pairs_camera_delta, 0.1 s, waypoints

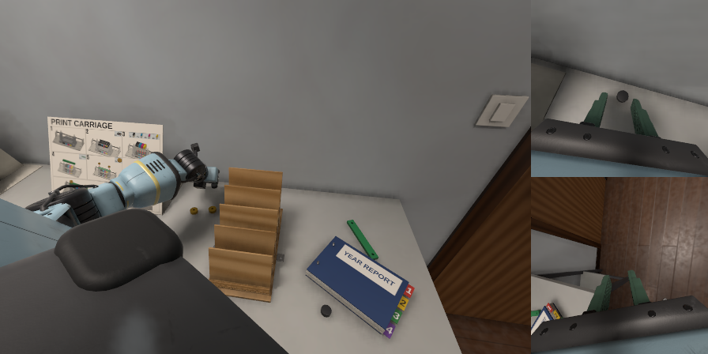R 471 416 318, 37 48 80, 17 81 -56, 30. L -207 14 903, 6 23 97, 100 6 -7, 42. Base. Head 40 38. Camera 620, 0 -78 -62

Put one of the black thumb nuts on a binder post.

R: rotation rx=+0.3 ry=-0.2 rz=-0.3 | L: position x=+2 y=+1 z=+3 rotation rx=+0.1 ry=+0.0 rz=+0.2 | base forward=+0 left=+0 turn_left=+0.0 | head pan=-0.2 tilt=+0.0
